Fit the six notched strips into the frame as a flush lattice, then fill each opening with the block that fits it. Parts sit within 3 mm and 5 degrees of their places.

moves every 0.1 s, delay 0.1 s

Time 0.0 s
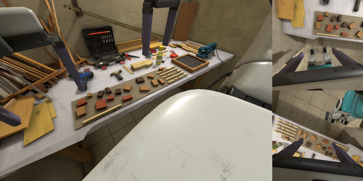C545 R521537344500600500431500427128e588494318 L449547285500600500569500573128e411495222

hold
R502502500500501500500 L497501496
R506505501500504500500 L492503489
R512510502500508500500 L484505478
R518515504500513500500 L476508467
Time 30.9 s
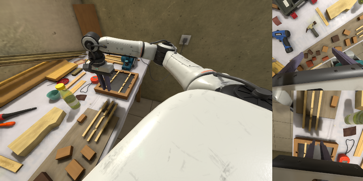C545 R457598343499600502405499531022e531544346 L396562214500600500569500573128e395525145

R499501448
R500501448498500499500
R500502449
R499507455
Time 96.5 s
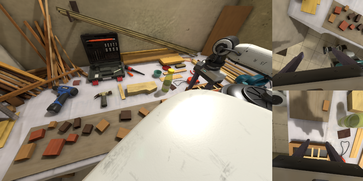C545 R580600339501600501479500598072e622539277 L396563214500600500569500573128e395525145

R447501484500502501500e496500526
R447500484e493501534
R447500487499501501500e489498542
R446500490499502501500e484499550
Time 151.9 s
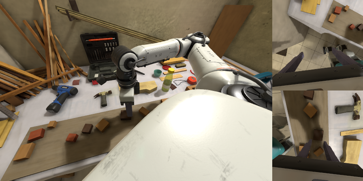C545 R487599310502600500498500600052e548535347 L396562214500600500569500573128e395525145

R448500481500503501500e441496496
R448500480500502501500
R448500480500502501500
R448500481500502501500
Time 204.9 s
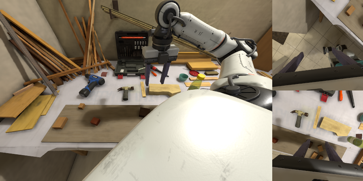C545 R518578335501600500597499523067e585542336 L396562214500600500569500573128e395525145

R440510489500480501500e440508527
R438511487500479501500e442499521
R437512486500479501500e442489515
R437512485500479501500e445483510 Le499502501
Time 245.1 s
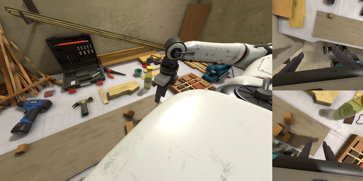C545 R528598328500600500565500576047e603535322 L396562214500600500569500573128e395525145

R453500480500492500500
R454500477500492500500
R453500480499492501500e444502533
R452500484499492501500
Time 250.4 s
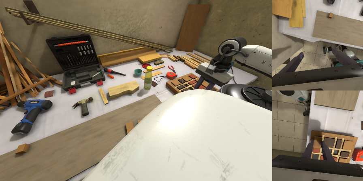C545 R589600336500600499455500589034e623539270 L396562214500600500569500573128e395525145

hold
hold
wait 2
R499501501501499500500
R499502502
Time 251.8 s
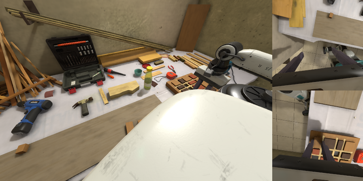C545 R589604337500600500454499589034e623539269 L396562214500600500569500573128e395525145

R500505500
R500505500
hold
hold
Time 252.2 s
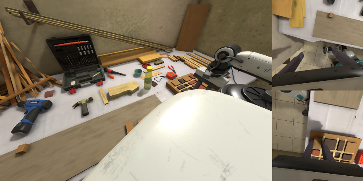C545 R589606337500600500455499589034e623539269 L396562214500600500569500573128e395525145

R500500500500500500510
R500500500500500500503
R500499500
R500491500e500503500
R500485501
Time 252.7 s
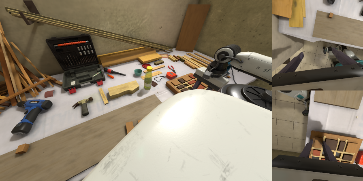C545 R589604337500600500455499589037e623540269 L396562214500600500569500573128e395525145

R500489500
hold
hold
hold
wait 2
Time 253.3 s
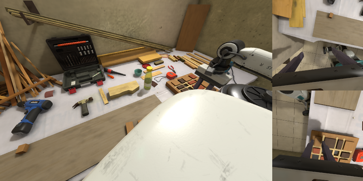C545 R589602337500600500455499589037e623540269 L396562214500600500569500573128e395525145

R498494499
R494490497500499500500
R486491494500497499500
R480494490500496500500
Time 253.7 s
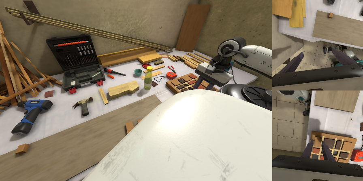C545 R586599335500600501453500588037e623538270 L396562214500600500569500573128e395525145

R483497491500497500500
R489500494500498500500
R494500497
hold
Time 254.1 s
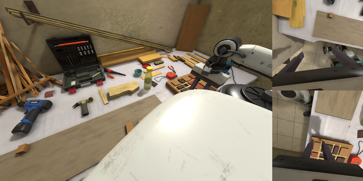C545 R580598332500600501450499586037e623538271 L396562214500600500569500573128e395525145

R500500500
hold
B500500501
B500500510
B500500526
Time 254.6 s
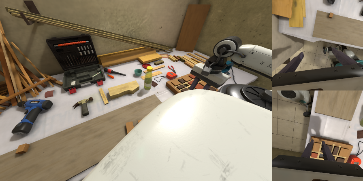C545 R580598332500600501450499586037e623538270 L396562214500600500569500573128e395525145

L500500499 B500500543
R499500500 B500500555
L500500499 B500500562
R499500501500499500500 B500500563
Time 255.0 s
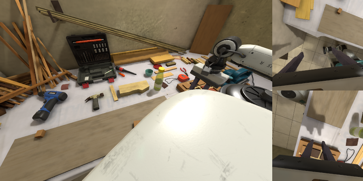C545 R580598332500600501450499586037e623538271 L396562214500600500569500573128e395525145

B500500557
R500500500 B500500546
R501500499 B500500530
B500500513
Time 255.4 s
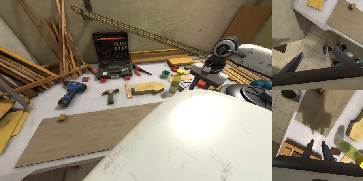C545 R580598333500600500449500586037e623538271 L396562214500600501569500573128e395525145

R502500500500501500500 L500500501
R501500500
hold
hold
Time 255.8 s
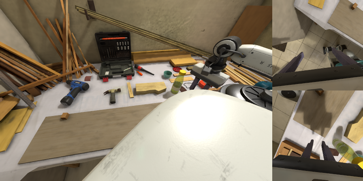C545 R580598332500600500450500586037e623538271 L396562214500600500569500573128e395525145

hold
R492500499500499500500
R482500498500497500500
R469500496500494500500
R457500495500492500500
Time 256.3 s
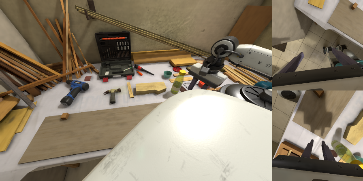C545 R575598332500600501447500585037e623537276 L396562214500600500569500573128e395525145

R450501496500490500500e494500545
R448501497500490500500e488501552
R448500499500490501500e481500556
R447500501500490501500
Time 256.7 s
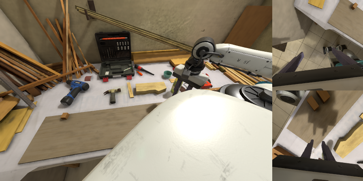C545 R553598330501600501435500576037e618537298 L396562214500600500569500572128e395525145

R447501498499491501500
R448501493499491501500
R449500488500490501500
R449500485500490501500
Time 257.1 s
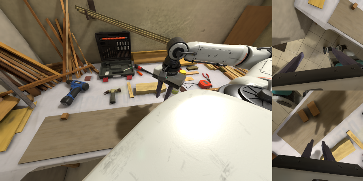C545 R530598328500600500425500566037e602536323 L396562214500600500569500573128e395525145

R448500487500490501500
R448500490500490501500
R448500492500490501500e441501533
R447500493500490500500e441500527
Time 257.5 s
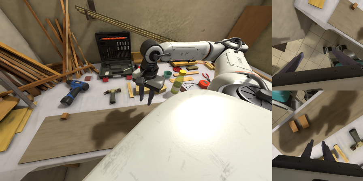C545 R507598323500600500416500554037e577537340 L396562214500600500569500573128e395525145

R447500493500490501500e441499520
R447501493500490501500e443500513
R448501493500490501500e444500508
R448500493500490501500
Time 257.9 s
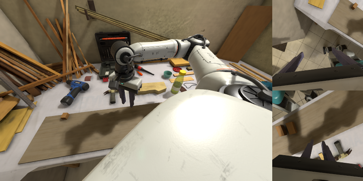C545 R484599320501600500409501541037e551537347 L396563214500600500569500573128e395525145

R447500494500491501500
R447500494500490501500
R448500493500490501500
R448500493500490501500
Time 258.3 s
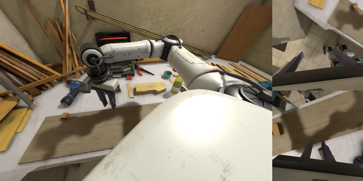C545 R461599317501600500404501527037e527537345 L396563214500600500569500573128e395525145

R447500494501490501500
R447501494501490501500
R448500494500490501500
R448500494500490501500
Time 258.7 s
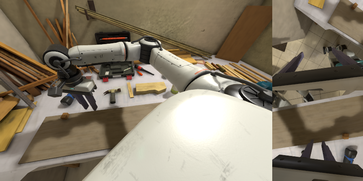C545 R438599314501600500401501512037e506537337 L396563214500600500569500573128e395525145

R447500495500490501500
R448500495500490501500
R451501495501491502500
R458503496501493502500
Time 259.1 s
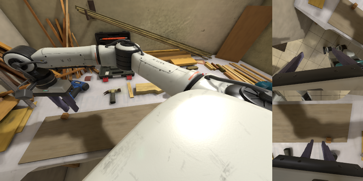C545 R415599312501600499400501497037e487536321 L396563214500600500569500573128e395525145

R474506498501495501500
R488509500
R496507502
R499503502500500501500
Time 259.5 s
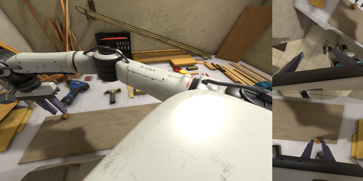C545 R406602310501600500400501491037e480537312 L396563214500600500569500572128e395525145

hold
hold
R500509501500502500500
R500518501500504500500
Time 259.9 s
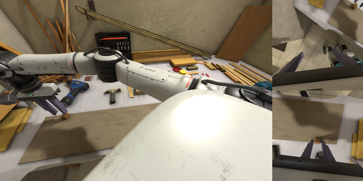C545 R405602311500600500400500491037e480538313 L396563214500600500569500573128e395525145

R500518501
R500513500
R500507500
hold
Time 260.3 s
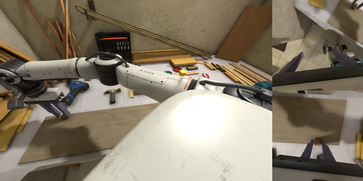C545 R405609311500600500400500495037e480541313 L396563214500600500569500573128e395525145

hold
R500500500500500500463
hold
hold
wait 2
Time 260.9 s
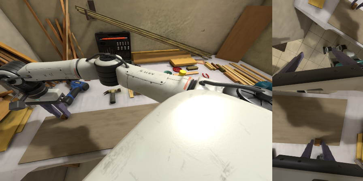C545 R405610311500600500400500495024e480541313 L396563214500600500569500573128e395525145

hold
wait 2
R500491500
R502480500
R512469499500502500500
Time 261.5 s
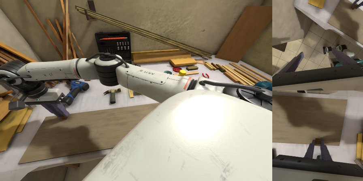C545 R406607311500600500400500495024e481539313 L396563214500600500569500573128e395525145

R524466499500504500500
R539474499500506500500
R550486498499507499500
R555494498499508499500
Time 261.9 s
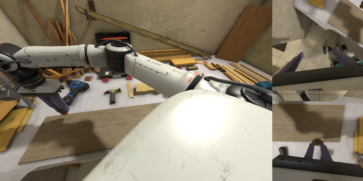C545 R418595310499600501400499501024e494534328 L396563214500600500569500573128e395525145

R555499497499508499500
R551501497499508499500
R544501498499507499500
R532501498499505498500
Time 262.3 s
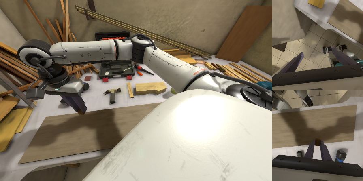C545 R441594309499600501401499513024e512535340 L396563214500600500569500573128e395525145

R519501498499503498500
R509500499
R503500500
hold
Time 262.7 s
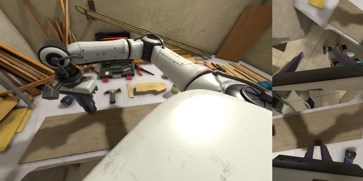C545 R448594309500600500401500517024e515535341 L396563214500600500569500573128e395525145

hold
B500500499
B500500493
B500500481
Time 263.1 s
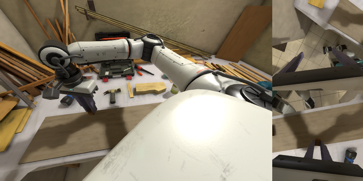C545 R448594309500600500401500517024e515535341 L396563214500600500569500573128e395525145

L500500501 B500500467
R501500501 B500500454
B500500444
L500500501 B500500436
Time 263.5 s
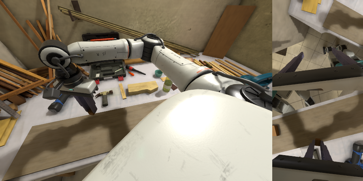C545 R448594309500600500401500517024e515535341 L396563214500600500569500572128e395525145

B500500430
B500500427
B500500427
R501500500 B500500430
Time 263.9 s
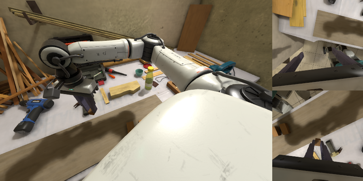C545 R448594309500600500401500517024e515535341 L396563214500600500569500572128e395525145

B500500435
R500500500 B500500443
B500500453
B500500464
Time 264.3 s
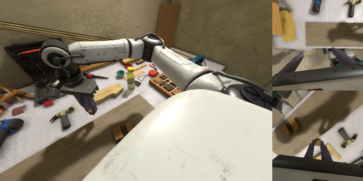C545 R448594309500600500401500517024e516535341 L396563214500600500569500573128e395525145

R499500499 L500500499 B500500477
hold
R499500499 L500500498
hold
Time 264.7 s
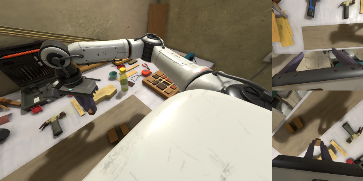C545 R448594309500600500401500517024e515535341 L396563214500600500569500573128e395525145

hold
hold
R507500505500501500500
R515500511500503500500
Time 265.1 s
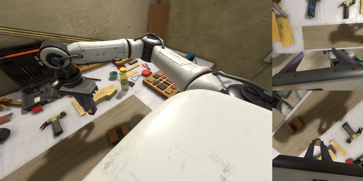C545 R449594310500600500401500517024e516535342 L396563214500600500569500573128e395525145

R527500520500505500500
R537501527500507500500
R542501531500508500500
R544501532500509499500
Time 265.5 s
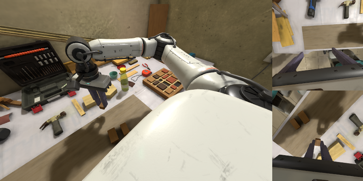C545 R464594320499600500404499527024e534536347 L396563214500600500569500573128e395525145

R544500532500509499500
R544500533500509499500
R544500533500509499500
R544501532500508499500
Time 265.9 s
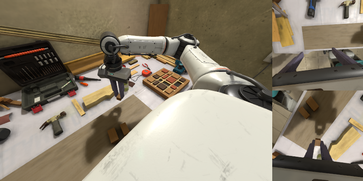C545 R483594335500600500408500540024e557537346 L396563214500600500569500573128e395525145

R544501532500508499500
R544500533500509500500
R544500533501509500500
R544500533501508499500
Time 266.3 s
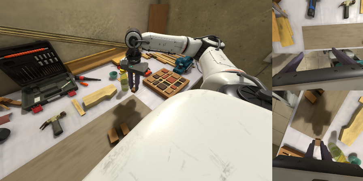C545 R503595349499600500414500552024e577538340 L396563214500600500569500573128e395525145

R544501533500508499500
R544501533500509500500
R544500532501509500500
R544500532501509499500
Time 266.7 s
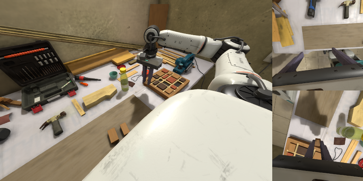C545 R522595363499600500422500562024e591537333 L396563214500600500569500573128e395525145

R543500533500509499500
R543501533500508499500
R540503530501508500500
R535506525501507500500
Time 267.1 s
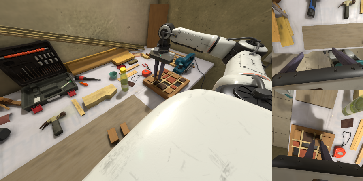C545 R541595377500600499430500572024e597536327 L396563214500600500569500573128e395525145

R521510515
R508513506
R501509502
R500503500500501500500
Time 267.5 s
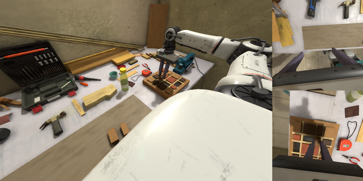C545 R547600381500600500433500574024e598536326 L396563214500600500569500573128e395525145

R500500500500501500500
hold
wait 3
R499501501
R499502501501500500500
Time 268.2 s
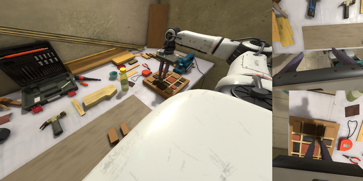C545 R547600381500600500433500575024e598536326 L396563214500600500569500573128e395525145

R499504501
R500506500
R500507500
R500506500
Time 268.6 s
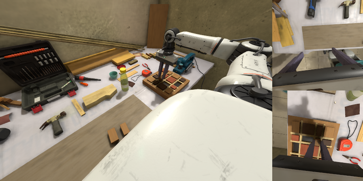C545 R547602381500600501433499575024e598536326 L396563214500600500569500573128e395525145

R500505500
R501504499
R501504499
R500504500
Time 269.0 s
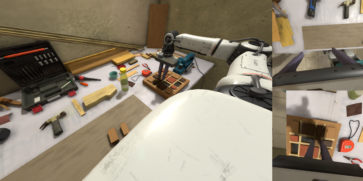C545 R547604381500600501433499575024e599536326 L396563214500600500569500573128e395525145

R500505500
R500505500
R500503500
hold
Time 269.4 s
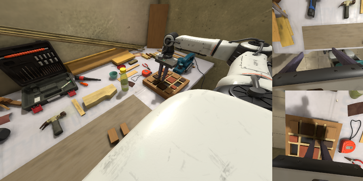C545 R547606381500600501433499575024e598536326 L396563214500600500569500573128e395525145

hold
R500500500500500500510
R500500500500500500503
R500496500
R499488501
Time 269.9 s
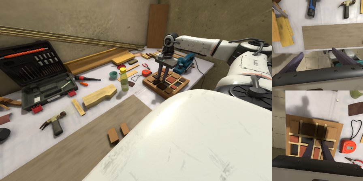C545 R547605381500600501433500575034e598536326 L396563214500600500569500573128e395525145

R499486501
R500492500
R500498500
hold
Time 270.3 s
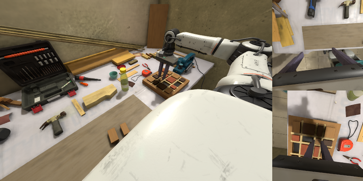C545 R547602381500600501433499575027e598536326 L396563214500600500569500573128e395525145

hold
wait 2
R496496494500501500500
R491492487
R484492475500502500500
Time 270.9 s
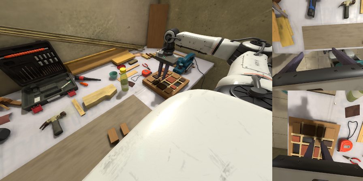C545 R545600379500600501434499575027e599536326 L396563214500600500569500573128e395525145

R476496464500503500540
R472499458499504500500
R471500456499504500500
R470500456499503500500
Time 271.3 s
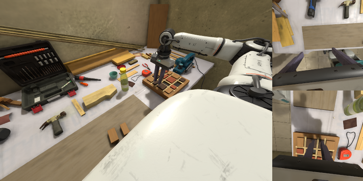C545 R533599361500600501438499578048e599535325 L396563214500600500569500573128e395525145

R470500456499503500500
R470500455499504501500
R471500455499504501500
R470500456499503500500
